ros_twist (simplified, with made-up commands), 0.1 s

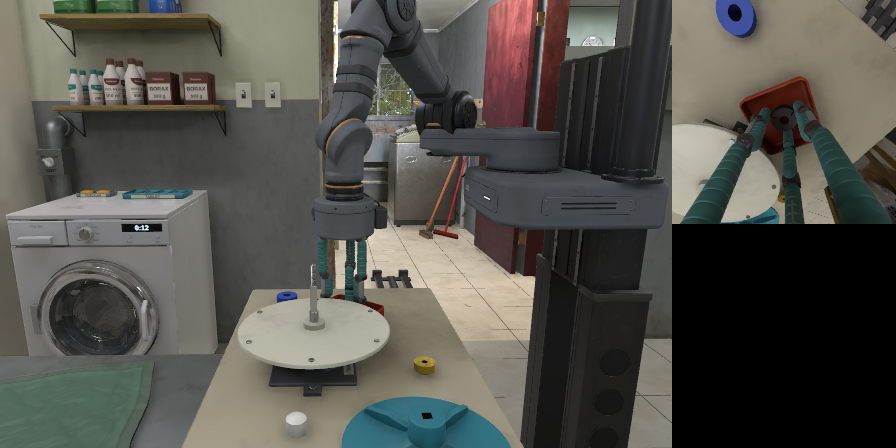R 419 175 22, -1 -1 -100, -27 -96 1, 42. Camera 435 942 350, 0 -98 -22, -100 0 -1

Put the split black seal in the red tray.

twist: {linear: {x: 0.003, y: 0.002, z: 0.017}, angular: {x: 0.00, y: 0.00, z: 0.00}}
gripper: {position: 0.047}
